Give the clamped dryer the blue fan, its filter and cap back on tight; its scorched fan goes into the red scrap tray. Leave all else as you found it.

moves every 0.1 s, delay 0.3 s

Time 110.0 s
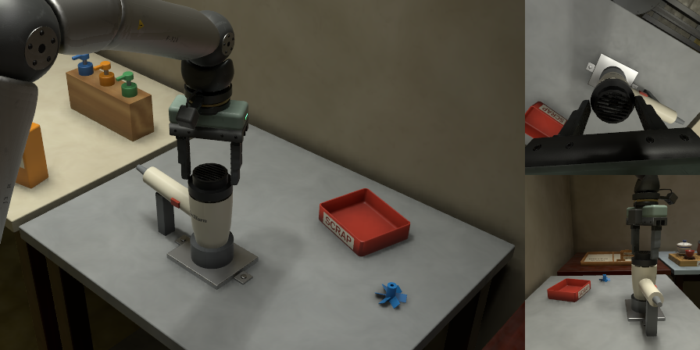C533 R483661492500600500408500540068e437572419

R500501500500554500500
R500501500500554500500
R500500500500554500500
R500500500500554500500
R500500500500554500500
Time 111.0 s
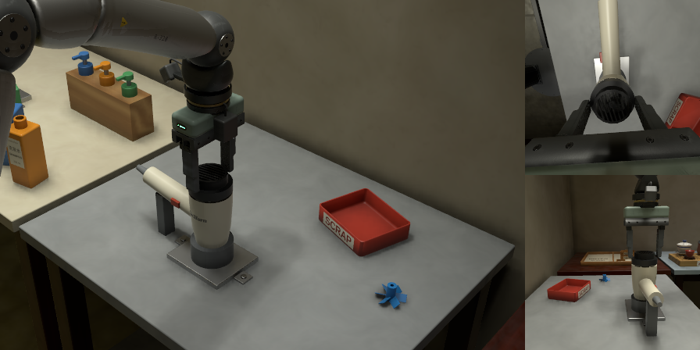C533 R483661491500600500585500552068e430572424

R500500500500552500500
R500501501500538500500
R500501500500524499500
R500500500500518499500
R500500500500517500500
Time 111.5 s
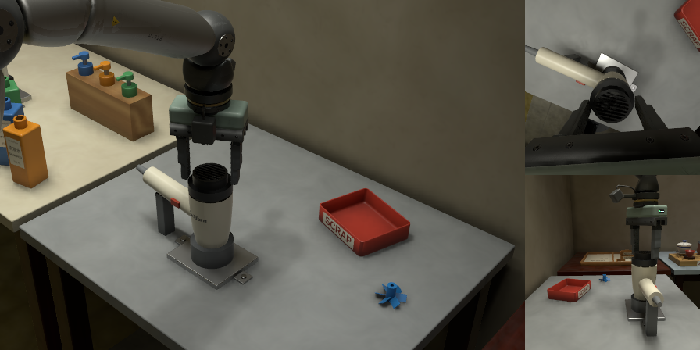C533 R483661492500600500592500462068e427573427

R500501500500516501500e486505513
R500500500500509500500
hold
hold
R500500500500500500500
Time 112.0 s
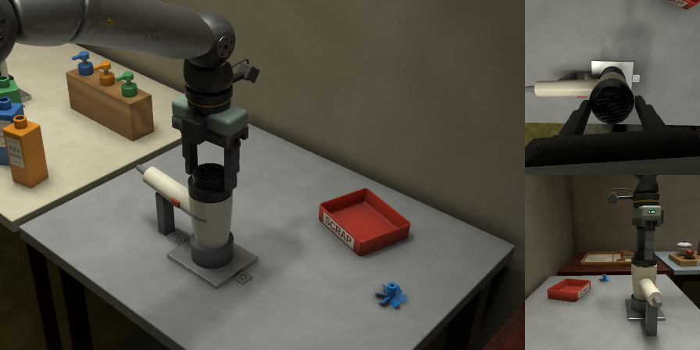C533 R483661492500600500578500437068e422574431

R500500500500500500460
R500500500500500500460
R500500500500500500460
R500500500500500500490
R500500500500497500490
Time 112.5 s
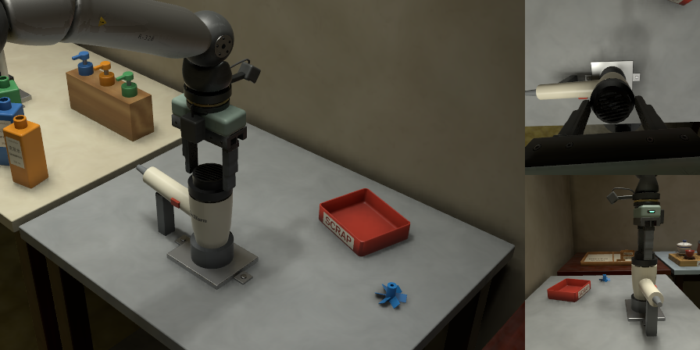C533 R483661492500600500577500436055e422574430

R500500500500482500490
R500500500500464500500
R500500500500453500500
R500499500500448500500
R500499500500447500500
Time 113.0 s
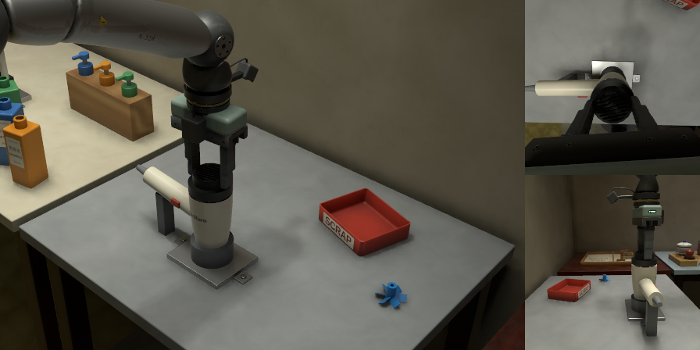C533 R483661492500600500588500453054e424573429

R500499500500446500500
R500499500500446500500
R500499500500446500500
R500499500500446500500
R500499500500446500500
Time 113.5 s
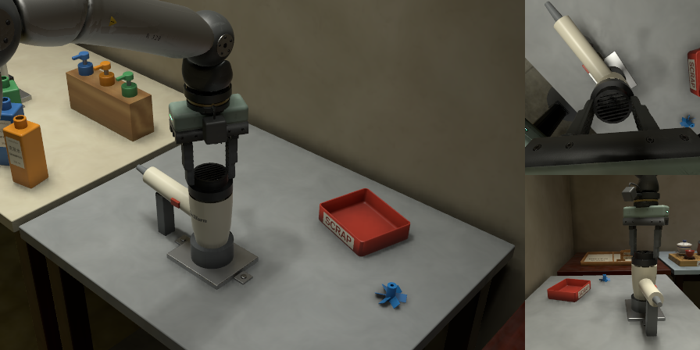C533 R483661492500600500582500558054e428572426

R500499500500446500500
R500499500500446500500
R500499500500446500500
R500498500500446500500
R500498500500446500500
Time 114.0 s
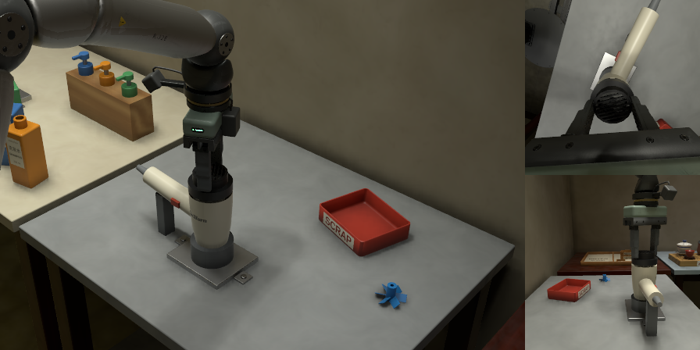C533 R483661492500600500492500600054e432572423

R500498500500445500500
R500498500500446500500
R500498500500446500500
R500498500500446500500e503500497
R500498500500446500500
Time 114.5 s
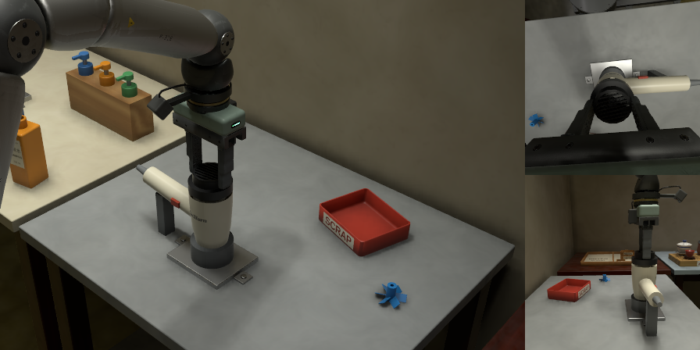C533 R483661492500600500414500552054e436572420

R500498500500446500500
R500498500500446500500
R500498500500446500500
R500497500500446500500
R500497500500446500500
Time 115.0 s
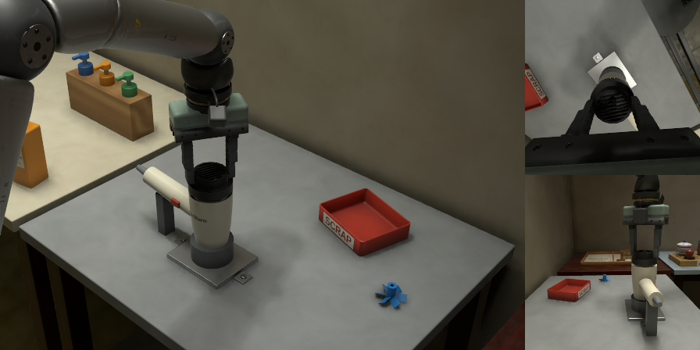C533 R483661492500600500412500452054e438572418

R500497500500446500500
R500497500500446500500
R500497500500446500500
R500497500500446500500
R500497500500448500500
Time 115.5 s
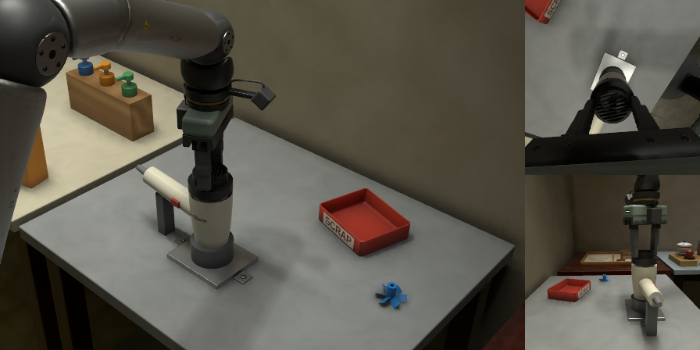C533 R483660492500600500507500400054e442572416

R500497500500461500500
R500497500500476500500
R500500500500482500500
R500501500499483500500
R500501499499484500500e518505492
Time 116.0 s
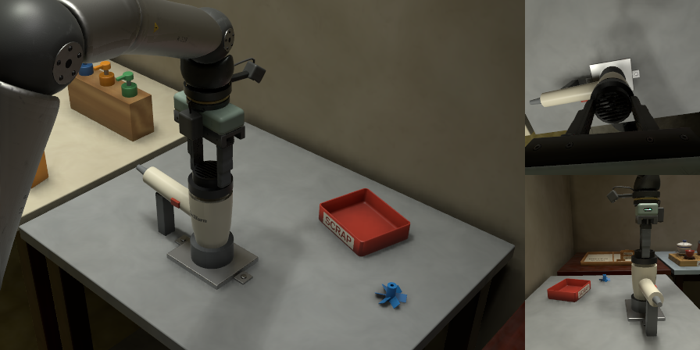C533 R483659492500600500575500434054e446572414

R500501499500490501500
hold
Re503501498
hold
hold
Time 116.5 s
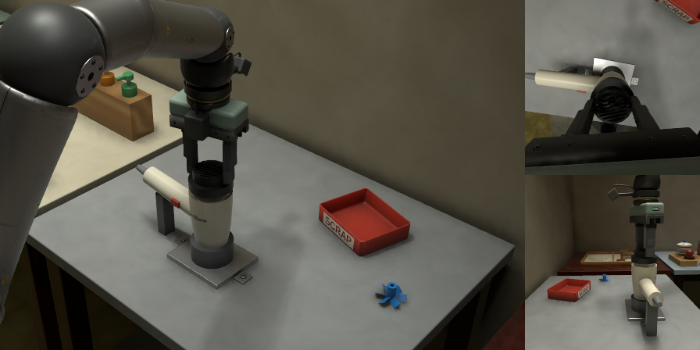C533 R483660491500600500589500455054e451574411

R500491501
R501483501
R505482504500502500500
R513486510500504500500
R523494518500506500500
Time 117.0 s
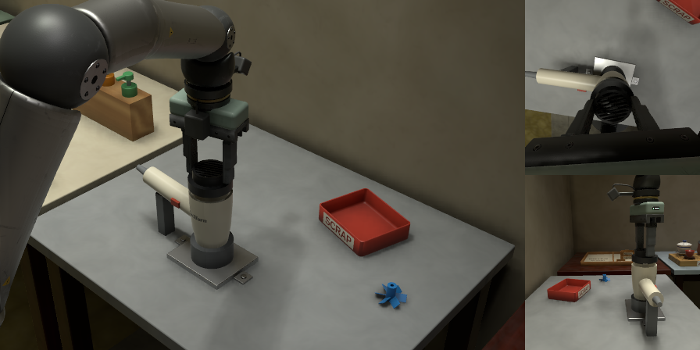C533 R483656492500600500589500455054e451574411

R531503524500507500500
R534515525500508500500
R531525523500508499500
R525534519500508499500
R520541516500509499500
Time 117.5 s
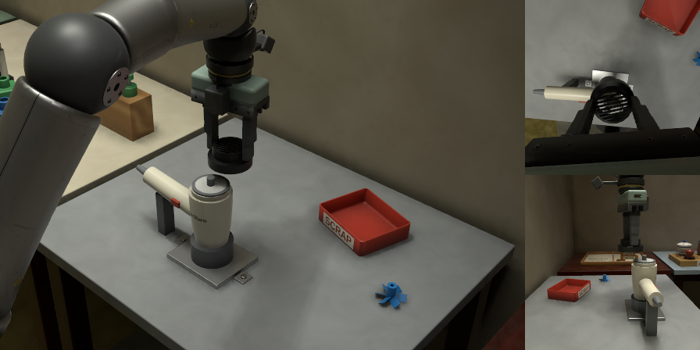C533 R494654500499600500584501446054e460582420

R515544512501509500500
R511546508501508500500
R507546505500508499500
R504546503500507499500
R501539501500505500500
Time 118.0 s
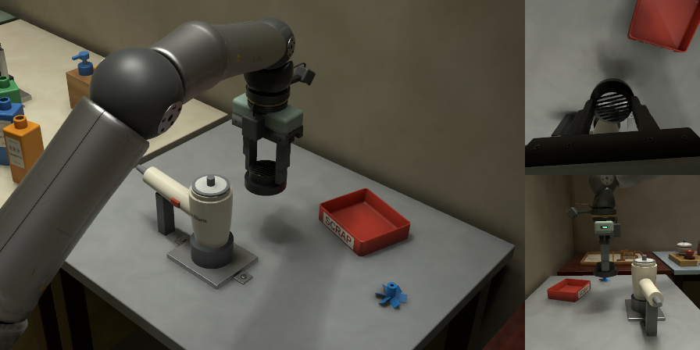C533 R507677509499600500573500432054e469596430

R501529500500503500500
R500518500
R500510500
R500504500
hold
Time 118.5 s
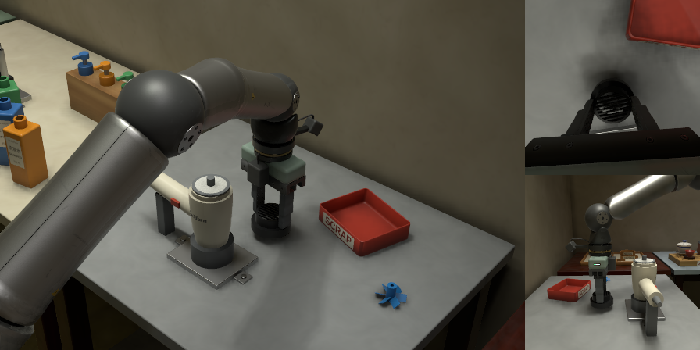C533 R508696510500600500567500426054e473603435

R500500500500501500500
hold
R500500500500500500500
R500500500500500500514
hold
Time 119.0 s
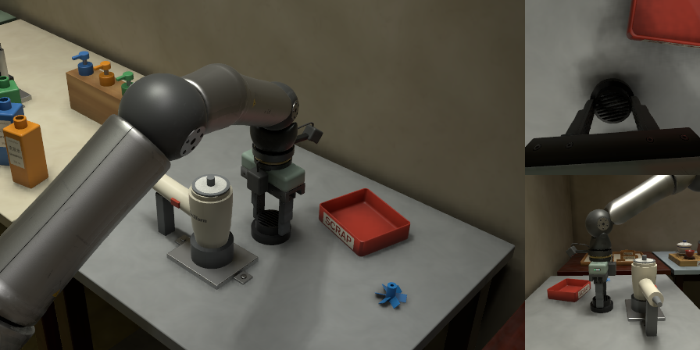C533 R508697510500600500566500425054e473603435

hold
hold
R500498500
R499485499
R497470498500499500466
R491460493
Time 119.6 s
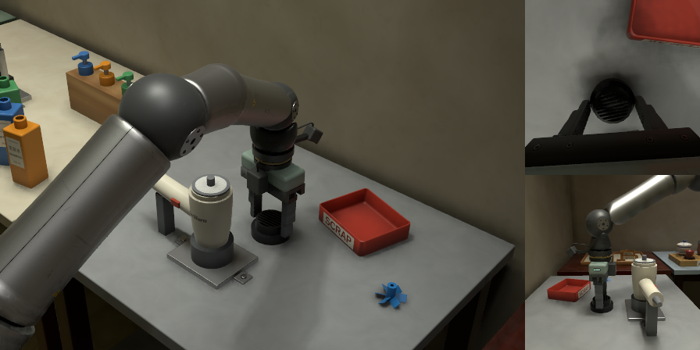C533 R508697510500600500566500425068e473603435

R484457488500498500500
R478457483
R475460481500498500500
R472462480
R472463478499498501500
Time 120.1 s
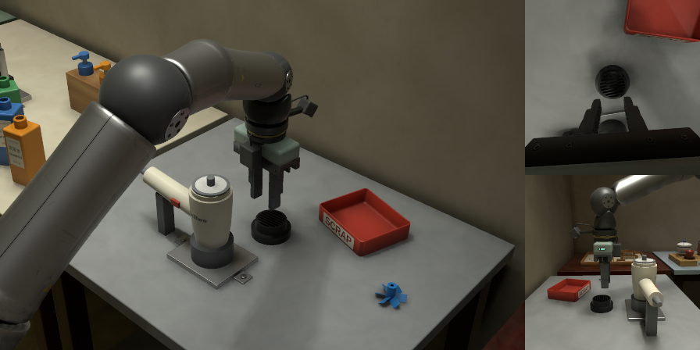C533 R501676505500600500568500427034e466590426

R472467479499498501500
R474473480500498500500
R481485486
R489496491
R495501496499499501500
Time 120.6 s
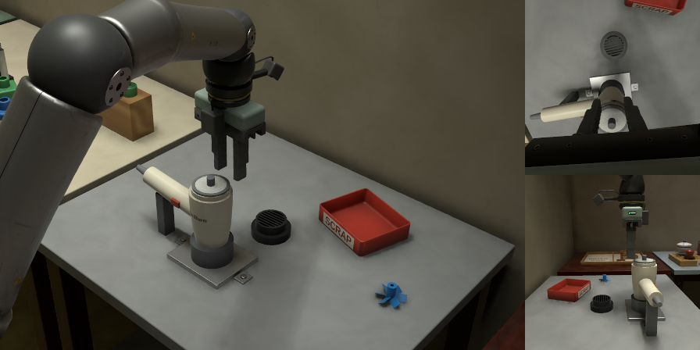C533 R486657494501600500571500429034e452575413

R498500499
hold
hold
R500507500
R500515500
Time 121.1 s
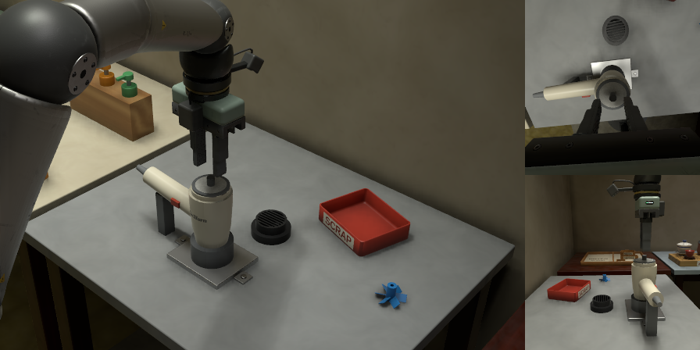C533 R483656492500600500572500430034e449573411

R501516500
R500512500
R500506500
R500502500
hold
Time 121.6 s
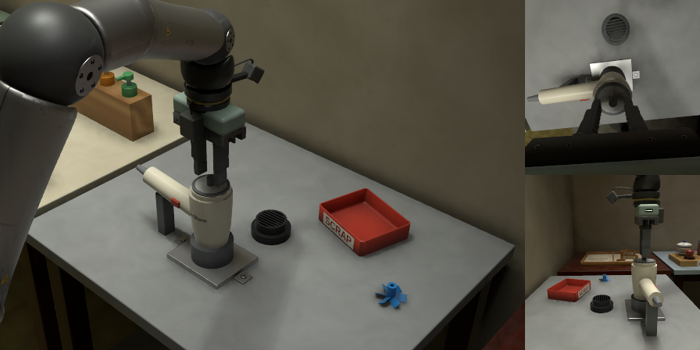C533 R483662492500600500572500430034e451574412

R500500500500500500474
hold
hold
hold
hold
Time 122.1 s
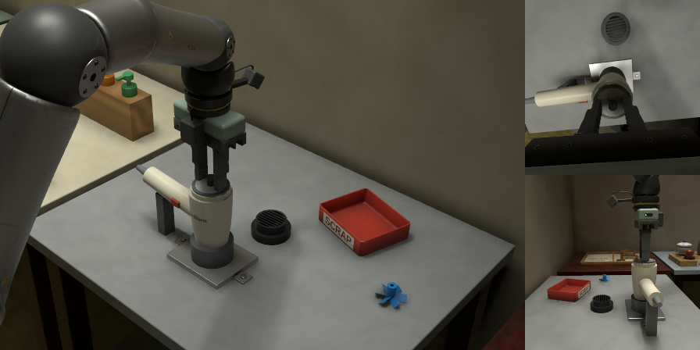C533 R483663492500600500572500430012e451574412

R500500500500500500496
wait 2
R500492499
R499484497500501500500
R497484486
R495491474500502500500
R493503463500503500500
R492516458500503500500
